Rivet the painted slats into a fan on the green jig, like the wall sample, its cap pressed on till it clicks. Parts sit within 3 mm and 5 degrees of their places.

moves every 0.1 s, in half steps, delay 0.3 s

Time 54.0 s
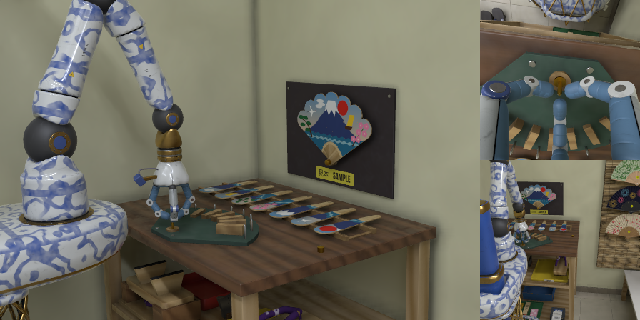C511 R455609624500600500480501598018t500481633i514509632m486508632e420475607

R502476499
hold
hold
hold
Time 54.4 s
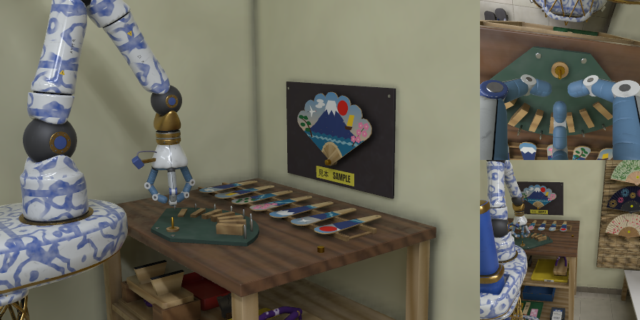C511 R455599624500600500480500598023t500480633i517510632m483510632e412472601

Ri501500501
Rt500493506i507504506m493504506
Rt500475514i523513515m477513515
Rt500455515i538522515m461522515
Rt500454508i544525507m456526507
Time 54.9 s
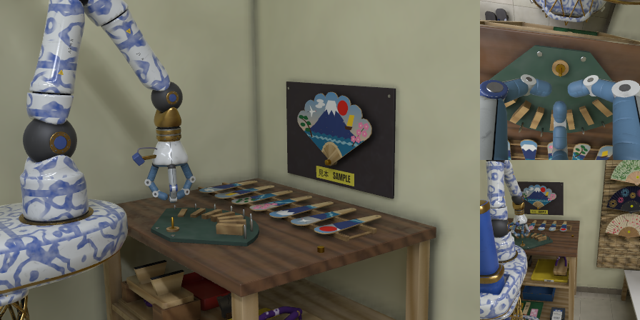C511 R455598624500600500480500598023t500480633i517510632m483510632e411472601

Rt500468500i530517500m470517500
Rt500481497i518510497m483510497
Rm493504498
hold
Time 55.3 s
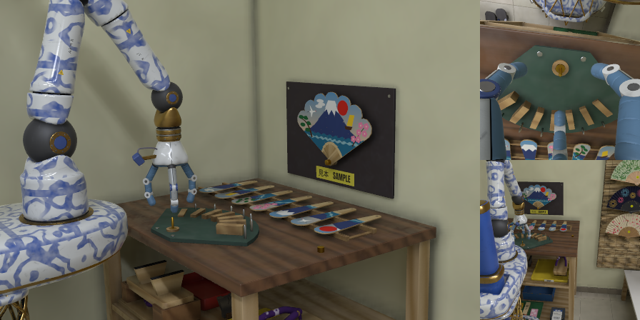C511 R455598624500600500480500598108t500437649i553531650m446531650e411472601

Rt500498500
hold
R506496510503500497500t500511500i495497500m505497500
R517492530508496488500t500513500i490494500m510495500
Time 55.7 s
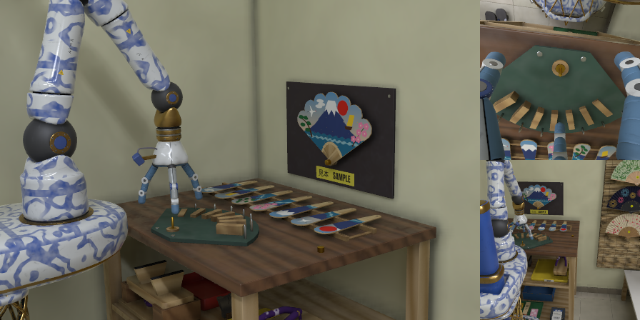C511 R455598624500600500480500598142t500419647i571541647m430540647e411472601

R529488551516492476500t500511500i490494500m510494500
R539486568525490466500t500507499i491495499m509495499
R546486581529488460500t500506500i491495500m509495500
R550488585531486459500t500505500i490494500m510494500
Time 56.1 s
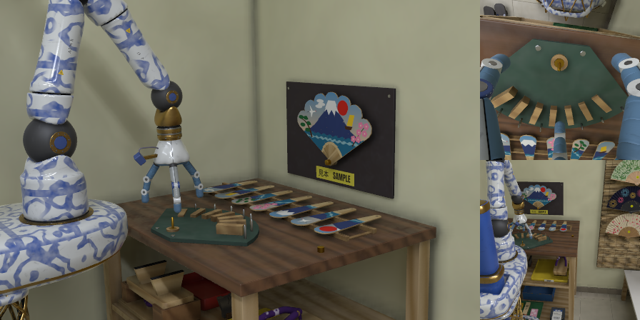C511 R457597627504600502479499598133t500427647i565537647m435538647e411472600

R553492588527486465500t500505500i489494500m510494500
R555496588518488475500t500507500i490494500m510494500
R554502590508488488500t500508500i496498500m504498500
R554508590496488502500t500508500i496498500m504498500
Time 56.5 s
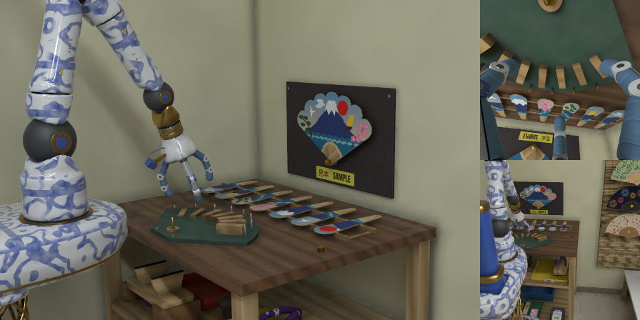C511 R467594644529593522469487594109t500436647i553531647m447531647e410472601

R557512591485488515500t500508500i497498500m503498500e552538574
R559516592476486525500t500499500i496498500m504498500e559554586
R558522589470488532500t500508499i484491497m516491497e569572591
R556526585464488534500t500502500i499500500m501499500
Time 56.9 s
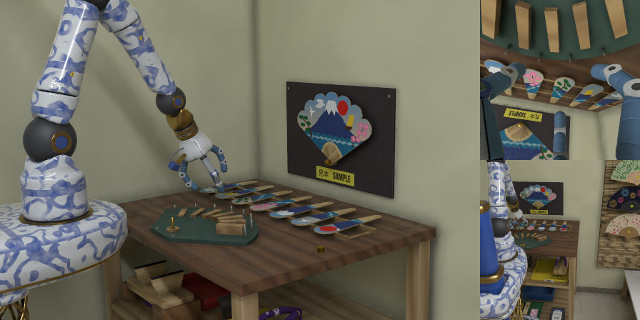C511 R479594663535589530459485590090t500445647i545526647m455526647e419476611

R548522575469488530500t500507500i495497500m505497500
R538518560479492522500t500500501i507504501m493504501
R523510536489496511500t500499500
R511502515t500499500
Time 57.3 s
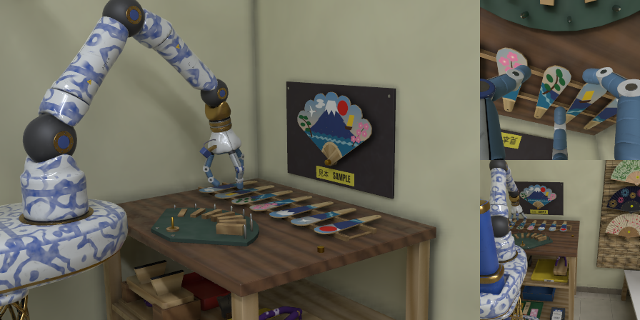C511 R491599682511599511453496588070t500451646i535520646m465520646e434492631

hold
hold
hold
R508514503499498498500t500502500i498498500m502499500
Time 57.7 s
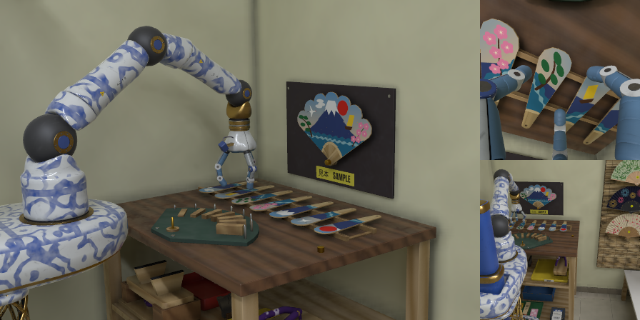C511 R496602690500600500450500586079t500452647i541524647m459524647e443506640

R515530505t500506499i493496499m507496499
R517540506499496498500t500502500i498499500m502499500
R516538507499496498500
R510528504
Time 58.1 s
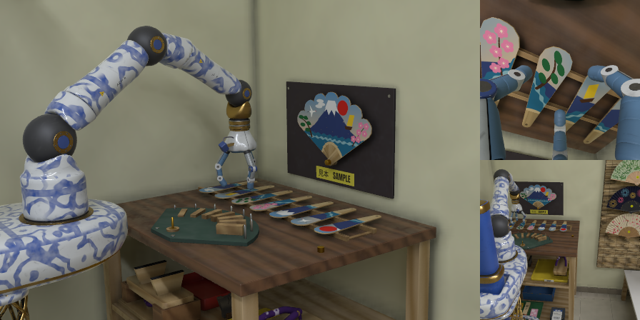C511 R497603690500600500449500586080t500452647i541524647m459524647e443507640

R505520502
R502518499
R500516500
R500508500
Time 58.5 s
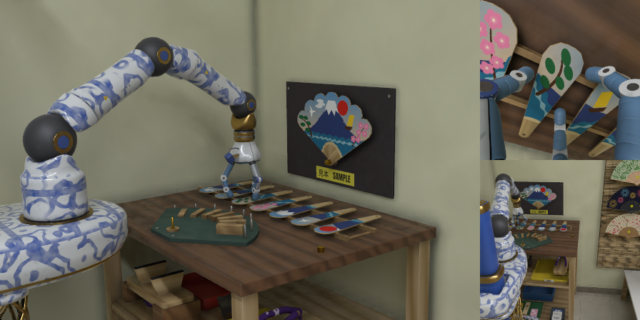C511 R500611692501600499447501585074t500454647i539522646m461523646e446513643

R500502500
hold
hold
Rt500506500
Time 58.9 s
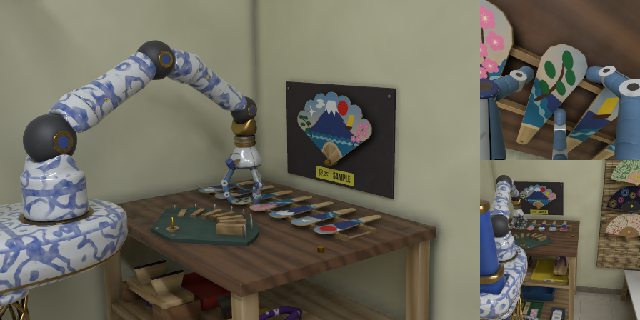C511 R501614692501600499447501585075t500454647i539523647m461523647e447515643

hold
Rt500505500
Rt500505500
Rt500506499
Rt500507499
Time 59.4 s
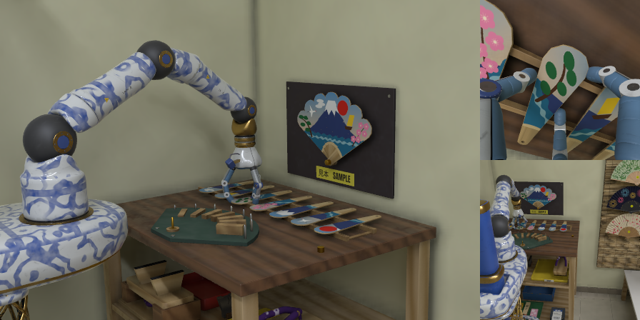C511 R501614692501600499447501585072t500459647i539523647m461523647e447515643

Rt500507499
Rt500507499
Rt500507498i500498500
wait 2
R499488498
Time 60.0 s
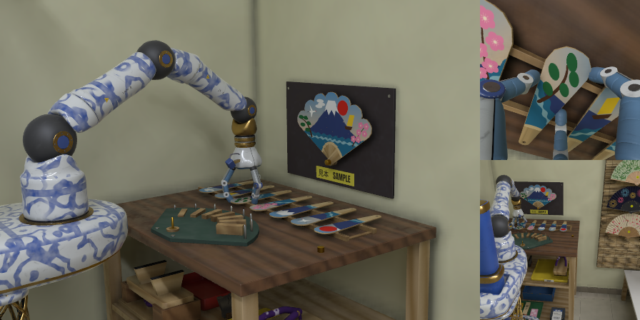C511 R501614692501600500447501585071t500464647i540525647m461525647e447515643

R497476497
R490464487
R484458476
R482454473
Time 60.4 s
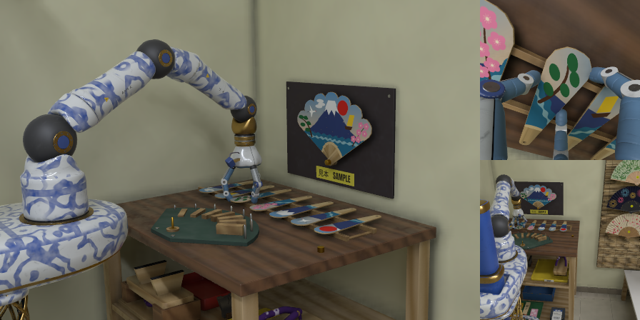C511 R501612692501600500447501585071t500464646i540526647m461525647e447514643

R483458474
R491474482
hold
R500500500
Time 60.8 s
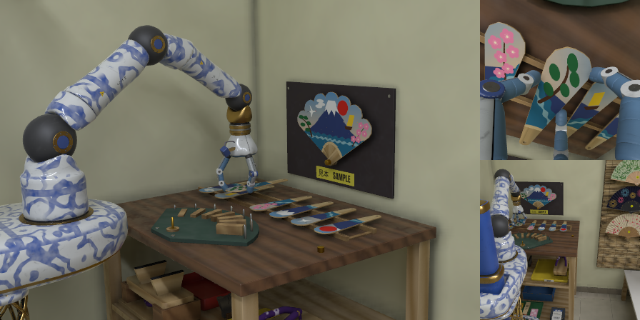C511 R497604687502600500447501585071t500464646i540526647m461525647e443506639

hold
R497498499500506500500
R485492489500534500500
R469486478502564499500
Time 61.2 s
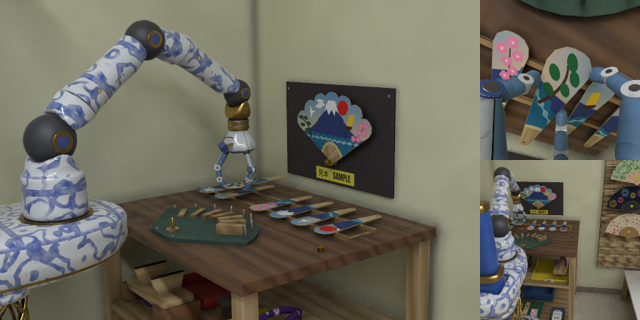C511 R496601685501600500447501585071t500464646i540526647m461525647e442503637

R461484473502580499500
R458486472503586501500e452466498
R458488472503586501500
R458490472503588501500
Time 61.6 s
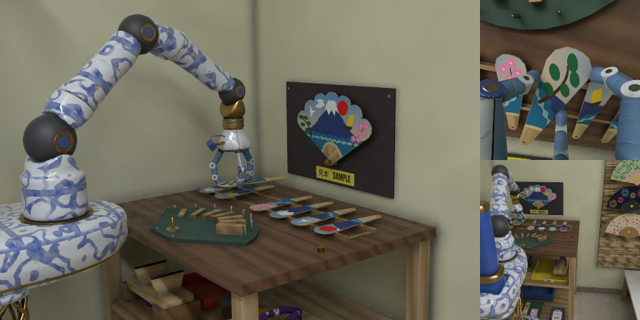C511 R492600682502600500478500598071t500464646i540526647m461525647e438499637

R460494471501586502500
R457498470501586502500
R458502472501586502500
R458506472501586502500
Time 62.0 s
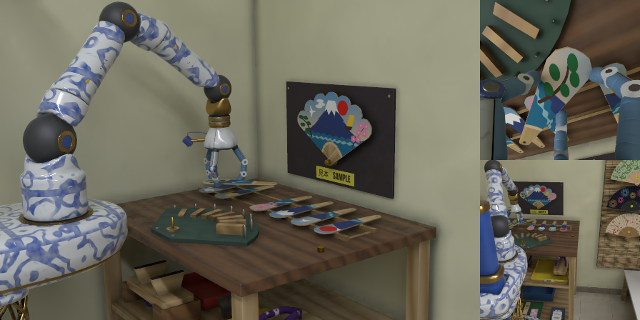C511 R483597676501600502542498591071t500464646i540526647m461525647e428492636

R458510472503586501500
R460510471503586501500
R460512471502584504500
R464512476502574504500
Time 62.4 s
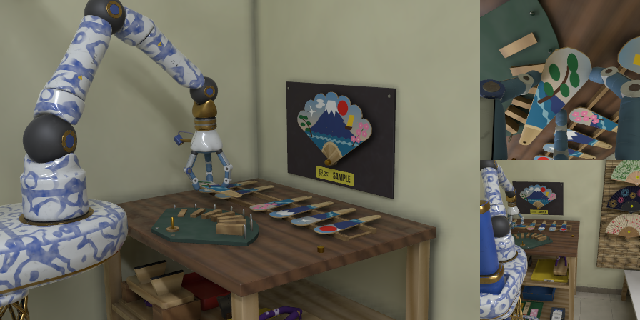C511 R473599670501600502589498546071t500464646i540526647m461525647e420487635

R479508487501544502500
hold
hold
hold
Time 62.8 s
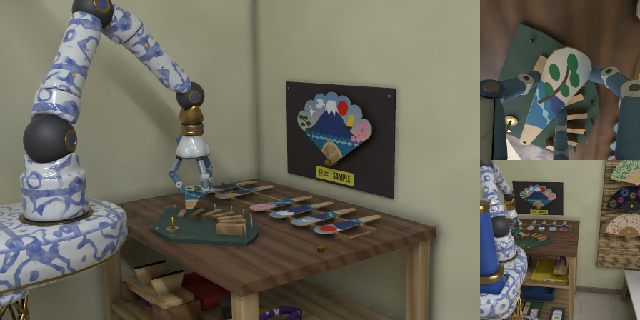C511 R465601665501600504600500490071t500464646i540526647m461525647e413484633

R491502493
R482504488
R477504486501500497500
R477506486
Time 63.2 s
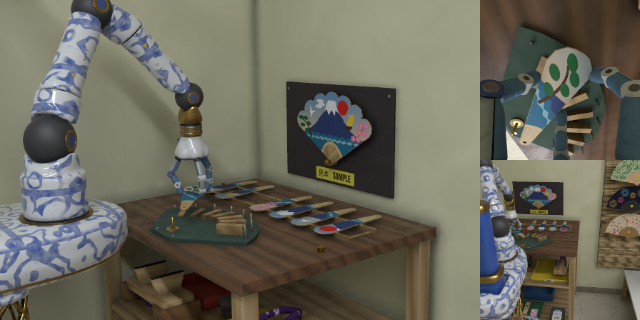C511 R465601664500600504599500488071t500464646i540526647m461525647e413484634

R479506487
R482506488
R488508492e494498500
R495508498e496502506
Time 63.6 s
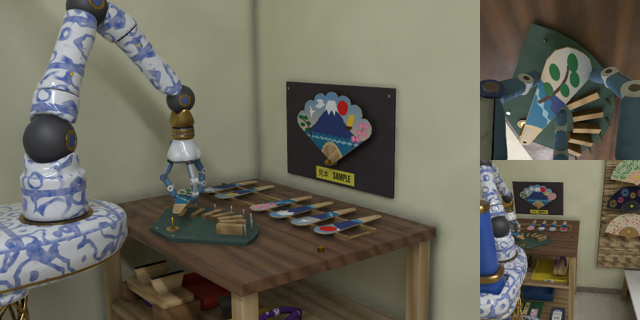C511 R460603661502600504599499488071t500464646i540526647m461525647e411482631

R497510499e500504506
R499510498e504504505
R502508499e504502505
R500508500e504502505
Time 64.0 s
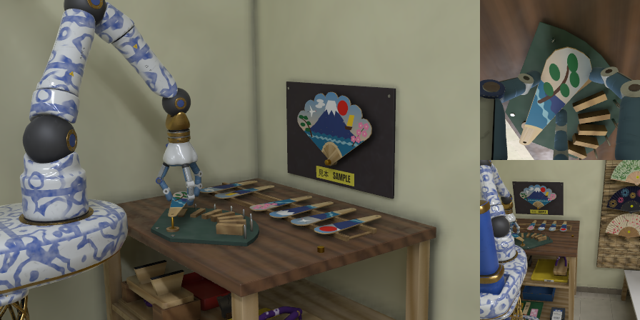C511 R458605660502600504599499488071t500464646i540526647m461525647e410482631

Re502502504
hold
hold
R500506500502500499500
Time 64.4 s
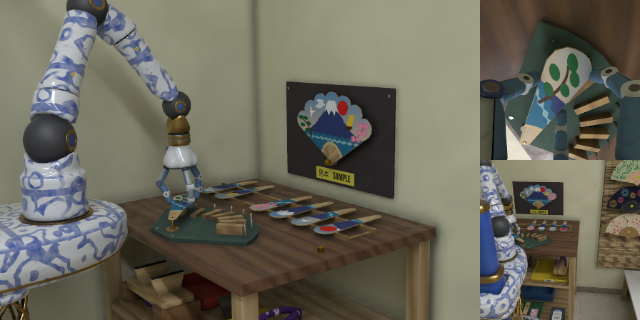C511 R458606660501600504599499488071t500464646i540526647m461525647e411483632

R500514500
R502516499
R502516499501500502500
R500516500
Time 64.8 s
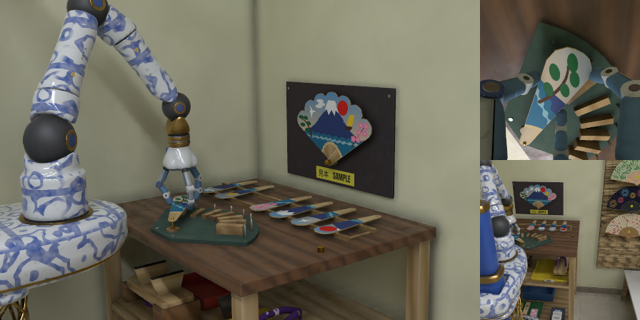C511 R458607660502600505599499488071t500464646i540526647m461525647e411483632

R500516500
hold
R500502500
hold
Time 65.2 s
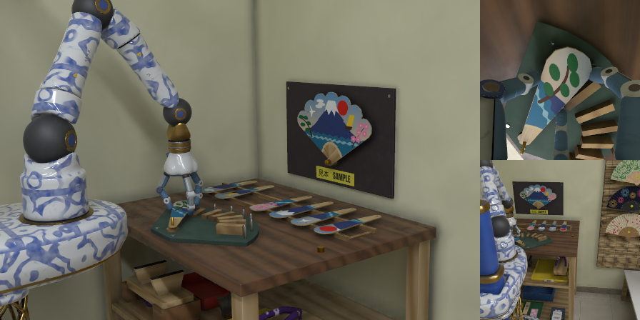C511 R458611660501600505599500488071t500464646i540526647m461525647e413485634

hold
Rt500500501i500498500m500499500
R500500500t500499500i501500500m501500500
Rm499501500
Rt500499499i502501500m498501500
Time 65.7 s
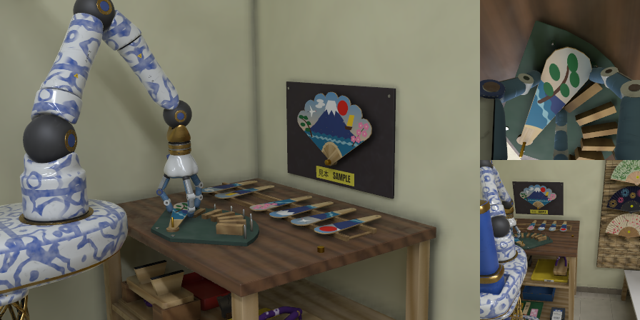C511 R458612660501600505599500488071t500464646i540526647m461525647e414485635

Rt500499500i503502500m497501500
Rt500498500i504502500m497501500
Rt500491500i507502500m496501500
Rt500490500i508501500m497500500
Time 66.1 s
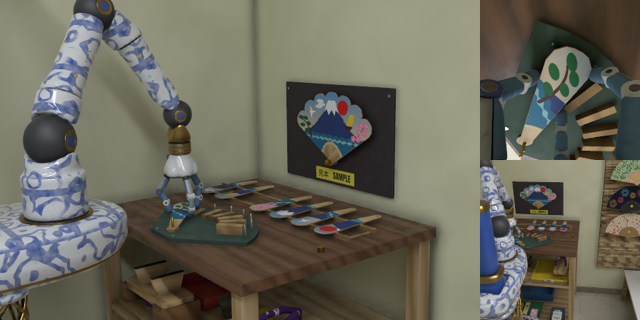C511 R458612660501600505599500488074t500462646i540526647m460526647e414485635

Rt500493500i508500500m500498500
Ri507499500m502497500
R500488500i506498500
R500466500
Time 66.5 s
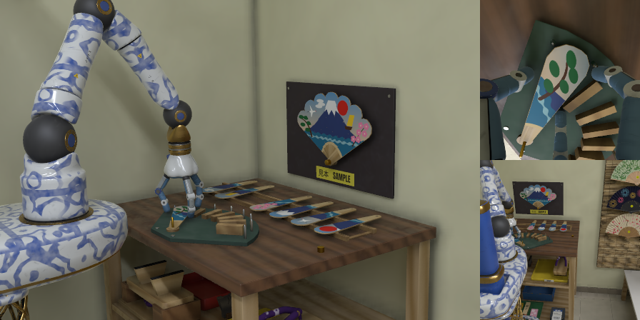C511 R458612660501600505599499488085t500453646i545529647m456527647e414485635

R506448498502496499500
R517442495503492497500i497499500
R536450487506474489500i494499500
R558464478514450475500i493498500
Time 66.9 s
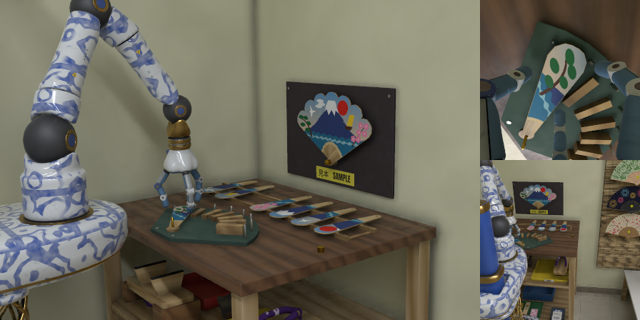C511 R458607660501600506599499488087t500452647i551527647m458524647e412484633

R575474472516434461500i494498500
R581480471513430452500i496498500
R576484473506436450500
R566488475498448458500
